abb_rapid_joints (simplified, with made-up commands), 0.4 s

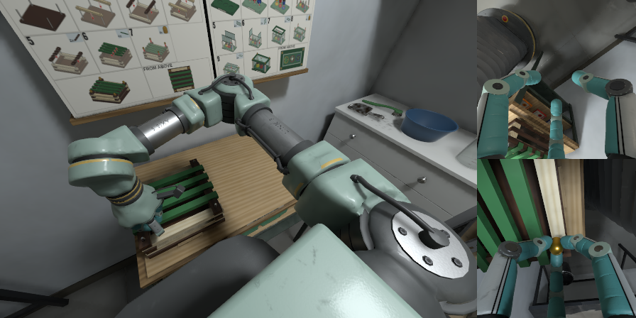R joints 94 10 -93 115 -120 105 118, 369 29 276, 0 0 -100, -69 72 -1, 12, tips 0 -15 146, 12 7 146, -11 7 146. L joints 118 88 -111 134 133 -115 -23, 301 403 297, 0 0 -100, 29 96 0, 49, tips 0 33 147, 28 -17 146, -28 -16 147. Torso joints 429. Base. Head -34 46. Camera 92 -43 715, 57 -40 -72, -57 -82 0
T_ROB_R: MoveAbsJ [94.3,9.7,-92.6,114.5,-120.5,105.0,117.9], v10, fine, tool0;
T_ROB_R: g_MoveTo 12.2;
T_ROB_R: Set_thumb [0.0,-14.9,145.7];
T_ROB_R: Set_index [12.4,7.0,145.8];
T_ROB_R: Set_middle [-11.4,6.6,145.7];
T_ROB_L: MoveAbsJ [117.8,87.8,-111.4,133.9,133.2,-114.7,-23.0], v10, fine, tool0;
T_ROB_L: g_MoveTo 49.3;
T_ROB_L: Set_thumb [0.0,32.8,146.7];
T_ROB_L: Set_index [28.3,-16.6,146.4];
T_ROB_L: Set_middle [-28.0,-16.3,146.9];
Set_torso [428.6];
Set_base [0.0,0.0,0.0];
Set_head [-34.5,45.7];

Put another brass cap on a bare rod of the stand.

T_ROB_R: MoveAbsJ [93.4,3.2,-92.9,107.7,-121.1,104.3,117.9], v150, fine, tool0;
T_ROB_R: g_MoveTo 0.0;
T_ROB_R: Set_thumb [0.0,-1.0,138.8];
T_ROB_R: Set_index [-7.7,-4.0,132.8];
T_ROB_R: Set_middle [8.6,-0.4,133.7];
T_ROB_L: MoveAbsJ [117.8,87.6,-111.3,134.1,133.2,-114.7,-22.7], v10, fine, tool0;
T_ROB_L: g_MoveTo 49.2;
T_ROB_L: Set_thumb [0.0,33.4,146.9];
T_ROB_L: Set_index [28.2,-16.8,147.0];
T_ROB_L: Set_middle [-28.2,-16.6,147.0];
Set_base [0.1,0.0,0.0];
Set_head [-34.4,45.7];
